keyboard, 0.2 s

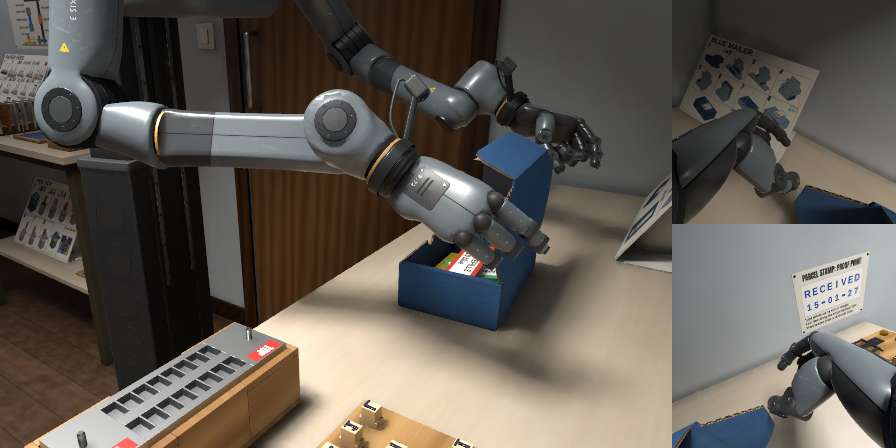R 188 214 532, 73 64 24, 32 -1 -95, 25, tips 17 18 124, 26 74 125, 6 44 75, -13 40 67. L 388 212 858, 11 64 -76, -99 0 -14, 24, tips 17 -18 123, 26 -74 125, 6 -44 75, -13 -40 66. Base. Camera 376, 0 34 94, 100 1 0

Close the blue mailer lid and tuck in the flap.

R> a1 r1 w7 l1 x1 L> a9 s3 l1 x1
